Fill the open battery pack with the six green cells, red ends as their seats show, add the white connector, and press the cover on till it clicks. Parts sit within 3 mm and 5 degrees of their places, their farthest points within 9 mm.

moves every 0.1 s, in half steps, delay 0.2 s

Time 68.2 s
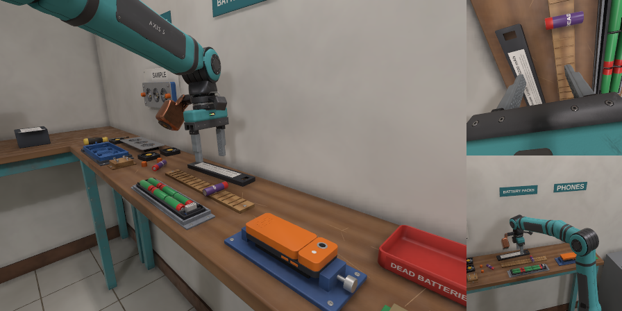C516 R486555426504600495429499429068

R506516525
hold
hold
hold
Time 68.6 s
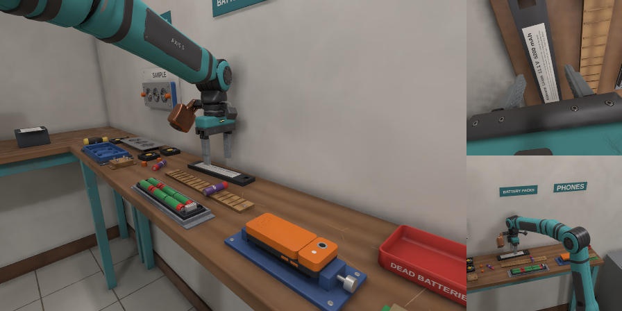C516 R488560435500600500430500428068

R499518496
R499536496
R497548497
R499546499
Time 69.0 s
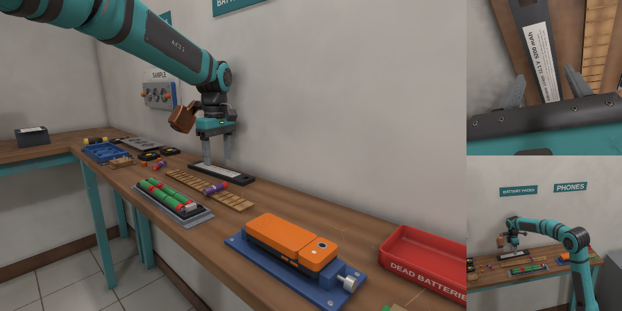C516 R488564435500600500430500428068

R499530499
hold
R500502497
hold
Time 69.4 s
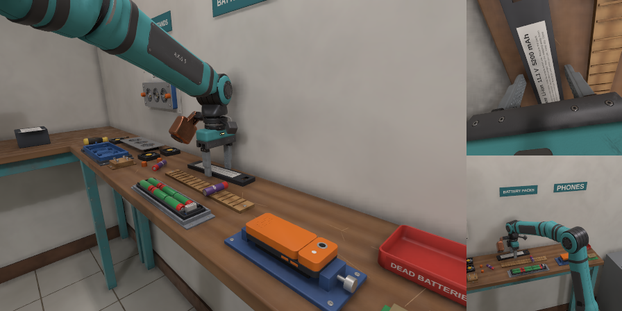C516 R488569435500600500430500428068

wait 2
R499496499500500500460
R499496499500500500460
R499496499500500500460
R500498497500500500490
